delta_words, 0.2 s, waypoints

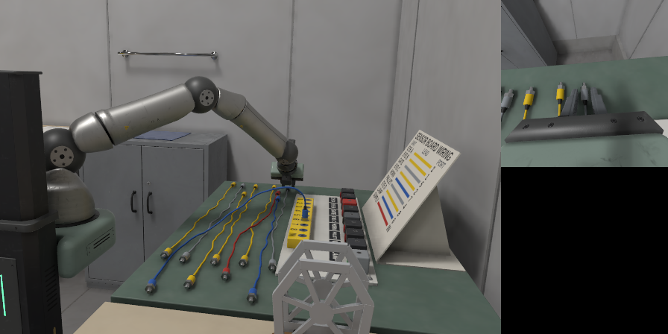R 148 383 1543, 12 65 75, 99 0 -16, 24. Base. Camera 413, 1 21 98, 100 -3 0

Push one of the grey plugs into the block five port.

R down 9 away 4 tipaway 1
